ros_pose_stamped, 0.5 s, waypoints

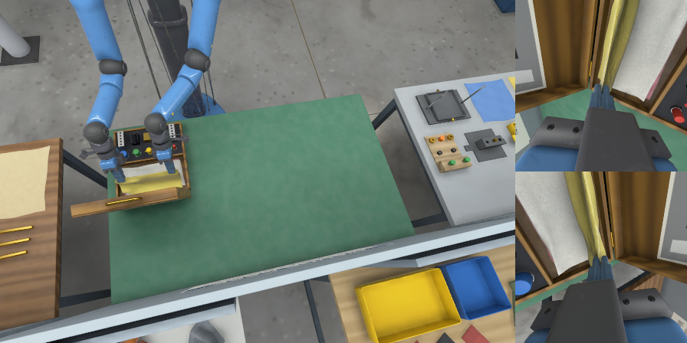R 610 -278 105, 47 1 -88, 88 2 47, 3. L 608 -78 106, 47 1 -88, -88 0 -47, 3. Base. Camera 1038 120 1166, -32 13 -94, 20 98 7
right_pose: {position: {x: 0.6099, y: -0.2779, z: 0.1045}, orientation: {x: 0.680, y: 0.692, z: 0.173, w: 0.168}}
right_gripper: {position: 0.0031}
left_pose: {position: {x: 0.6083, y: -0.0782, z: 0.1062}, orientation: {x: -0.686, y: 0.685, z: -0.170, w: 0.175}}
left_gripper: {position: 0.0026}
base: {forward: 0.0000, left: 0.0000, turn_left: 0.000}

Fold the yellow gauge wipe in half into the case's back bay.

right_pose: {position: {x: 0.5997, y: -0.2776, z: 0.1058}, orientation: {x: 0.680, y: 0.692, z: 0.173, w: 0.169}}
right_gripper: {position: 0.0056}
left_pose: {position: {x: 0.6014, y: -0.0782, z: 0.1046}, orientation: {x: -0.686, y: 0.685, z: -0.170, w: 0.175}}
left_gripper: {position: 0.0057}
base: {forward: 0.0000, left: -0.0001, turn_left: 0.000}
